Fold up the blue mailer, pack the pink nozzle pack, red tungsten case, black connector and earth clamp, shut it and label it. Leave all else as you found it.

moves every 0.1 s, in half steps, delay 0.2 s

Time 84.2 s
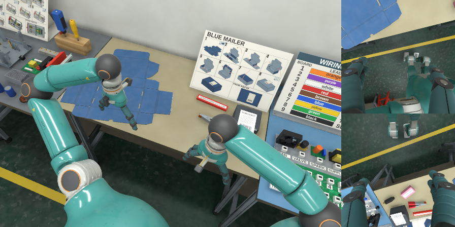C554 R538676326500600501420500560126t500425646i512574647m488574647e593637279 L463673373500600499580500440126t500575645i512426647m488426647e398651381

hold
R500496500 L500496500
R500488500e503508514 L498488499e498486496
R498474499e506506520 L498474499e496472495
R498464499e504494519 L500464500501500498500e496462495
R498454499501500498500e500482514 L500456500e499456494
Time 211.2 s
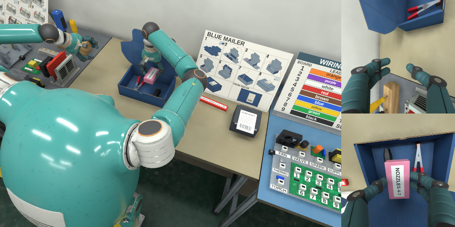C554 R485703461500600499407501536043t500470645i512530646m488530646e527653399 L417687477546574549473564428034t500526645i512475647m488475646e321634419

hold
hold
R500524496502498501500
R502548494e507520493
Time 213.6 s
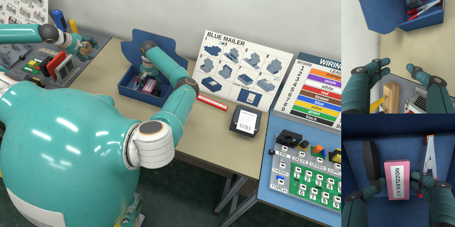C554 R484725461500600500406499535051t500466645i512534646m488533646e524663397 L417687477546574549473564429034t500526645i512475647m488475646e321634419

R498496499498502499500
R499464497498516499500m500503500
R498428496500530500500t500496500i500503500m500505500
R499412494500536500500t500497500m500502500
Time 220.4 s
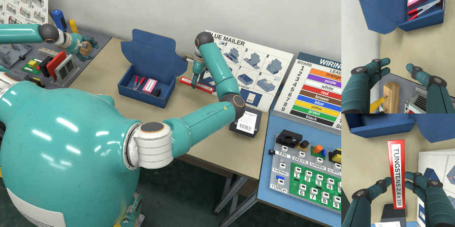C554 R535698444500600500541500591025t500479645i512520646m488520646e558653375 L417687477546574549473564429034t500526645i512475647m488475646e321634419

R401504524499496502500e452508548
R403506525501496503500e448506547
R404506526502496501500
R405506525500496500500
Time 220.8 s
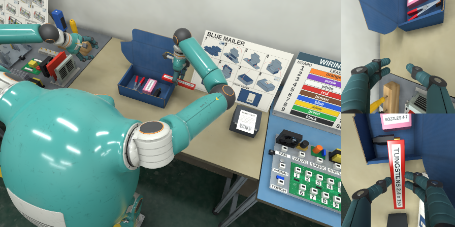C554 R514698448500600500538500592025t500479645i512520646m488520646e548654385 L417687477546574549473564429034t500526645i512475647m488475646e321634419

R404506524500496500500
R405510525
R418524521502498501500
R435536515502498501500
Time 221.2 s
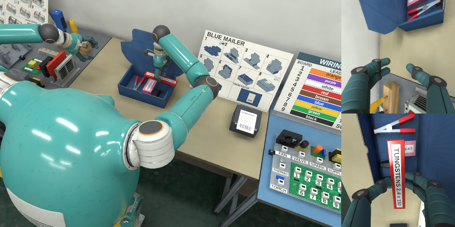C554 R493700453500600500536500593025t500479645i512520646m488520646e534655395 L417687477546574549473564428034t500526645i512475647m488475646e321634419

R464526508500498500500
hold
hold
hold
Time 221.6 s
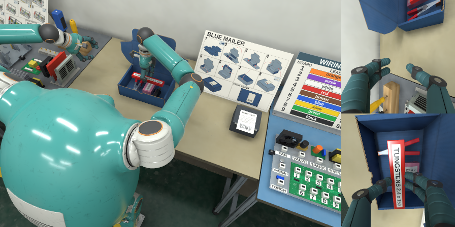C554 R481705456500600500535500594025t500479645i512520646m488520646e527657398 L417687477546574549473564428034t500526645i512475647m488475646e321634419

R503524502
R504546505
R503556502
R500550500
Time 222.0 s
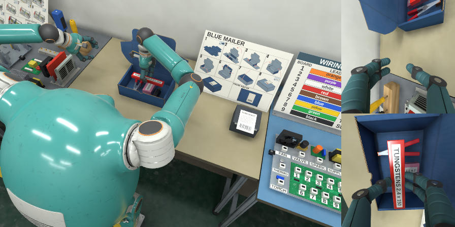C554 R482709457499600500535500594025t500479645i512520646m488520646e527660397 L417687477546574549473564429034t500526645i512475647m488475646e321634419

R498536499
R500520500
R500512500
R500512500t500512496i500491497m500491497
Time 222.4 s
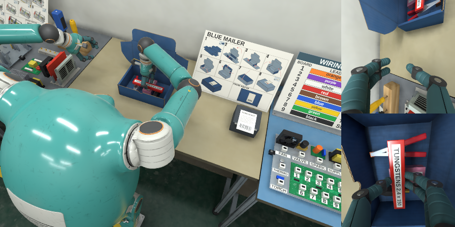C554 R482718457500600500535500594025t500479645i512520646m488520646e526664396 L417687477546574549473564429034t500526645i512475647m488475646e321634419

Rt500504499i500497499m500497499
Rt500499500i500501500m500501500
Rt500498500i500502500m500502500
Rt500497500i500503500m500503500
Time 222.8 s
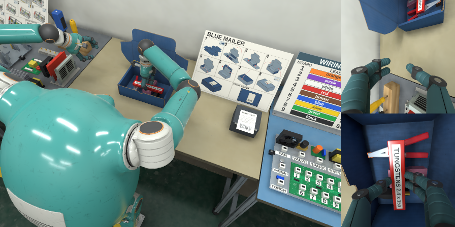C554 R482720457500600500535500594028t500477645i512522646m488522646e526664396 L417687477546574549473564429034t500526645i512475647m488475646e321634419

Rt500497500i500503500m500503500
hold
Rm500502500
Rt500499500i500501500
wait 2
R501454498506506506500e525480497 L524480492497500501500e515500517
R507410497510512514500 L550462485493500503500
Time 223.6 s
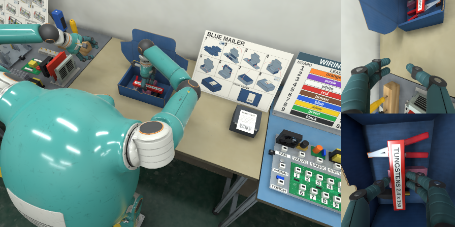C554 R482720457499600500535500594035t500473645i512525646m488525646e526664396 L417687477546574549473564429034t500526645i512475647m488475646e321634419

R527396491513516520500 L561452483492500502500
R550412482512518522500 L559454483492498502500i500499500m500499500
R572434473510518521500 L559454483492498505500
R590456468509516520500 L560454481492500505500
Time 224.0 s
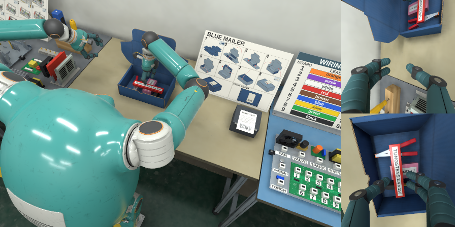C554 R486702456489599508544497590035t500473645i512525646m488526646e539659391 L427679474545577545472560425034t500526645i512475647m488475646e330636428

R601466465510514518500 L561454483492500502500
R602468464510514518500 L560454484492500502500
R600468463510516518500 L559456486492500505500
R599468469511516519500 L560456489492500505500
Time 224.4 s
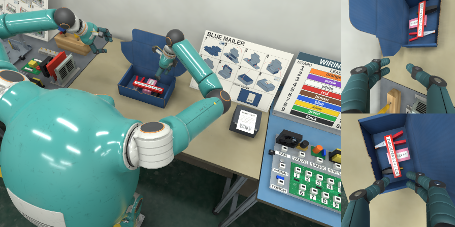C554 R505692449477595518554497584035t500473645i512525646m488526646e557660374 L440669470543581540471555422035t500526645i512474647m488474646e343637439

R595464493511516519500 L564458496492498502500
R588460522511516519500 L567462507492498502500
R568460556511516519500 L568470520492500502500e577478524
R548464574510516518500 L567474529492500502500e576480518
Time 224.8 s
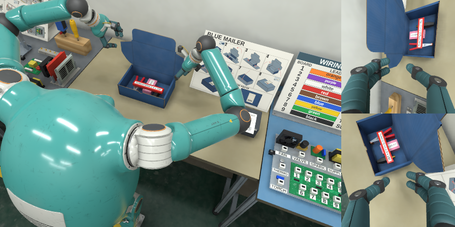C554 R526684445466589530564499576035t500473645i512525646m488526646e566659361 L454660468541584535470549418035t500526645i512474647m488474646e361634446

R523478553507510512500 L566476533493500503500
L565478535493500503500
R500500500 L566478533493500503500
L561478530493500503500
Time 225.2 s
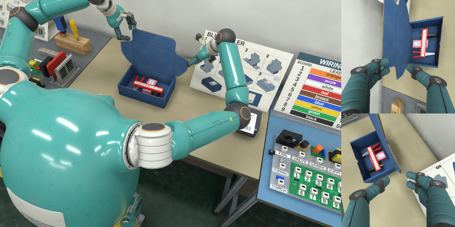C554 R534678457459583538571502571035t500473645i512525646m488526646e564658365 L469655474539587530468543415035t500526645i512474647m488474646e378630450

L537488519
hold
L499500502
hold
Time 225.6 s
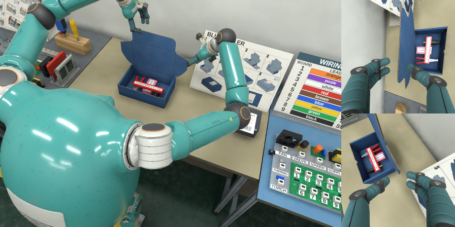C554 R535678457460583538571502570035t500473645i512525646m488526646e564658365 L479652479537589526467539414035t500526645i512474647m488474646e389627450

L502502501
L514516504
L523532508498500499500
L520544506
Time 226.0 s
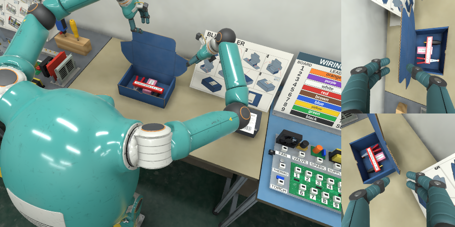C554 R534678457460583538571502570035t500473645i512525646m488526646e564658365 L480653480537589527468539414035t500526645i512474647m488474646e389628450

L511544502t500496500i500504500m500504500
L502530501t500489500i500512500m500512500
L499512502t500495499i500504499m500504499
Lt500498500i500503500m500502500
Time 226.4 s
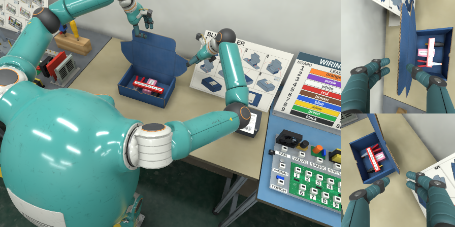C554 R535678457460583538571502570035t500473645i512525646m488526646e564658365 L483661480537589526468539414031t500524645i512476647m488476646e391633450

Lt500498500i500502500m500502500
Lt500492498i500507499m500506499
Lt500498500i500503500m500502500
Lt500496500i500505500m500504500
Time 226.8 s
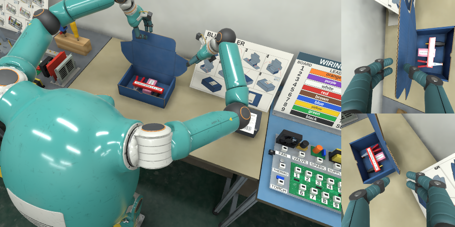C554 R534678457460583538571502570035t500473645i512525646m488526646e564658365 L483661481538589526468539414014t500515644i512484646m488484646e391633450

Li500504501m500503501
Lt500497501
Lt500496501i500505500m500505500
Li500506500m500505500
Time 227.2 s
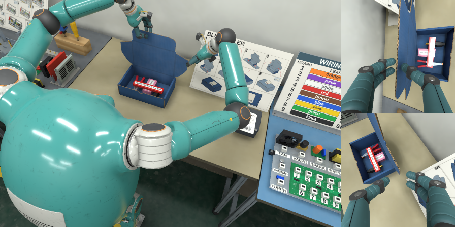C554 R534678457460583538571502570035t500473645i512525646m488526646e564658365 L483661481538589526468539414009t500513645i512488647m488487647e391633450

Lt500495500i500506500m500505500
Lt500499500i500501500m500505500
Lm500505500
Lt500493497i500507497m500504498
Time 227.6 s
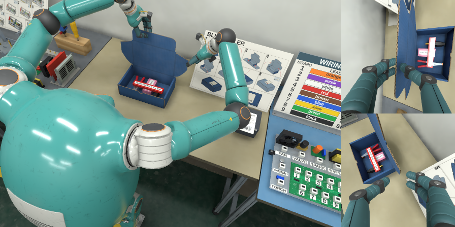C554 R534678457460583538571502570035t500473645i512525646m488526646e564658365 L483661481538589526468539414003t500511646i512491648m488492647e391633450

Lt500485493i500514494m500509495
Lt500478488i500519491m500513492
Li500519491m500513493
L499498497503498499500
L498498492512498496500
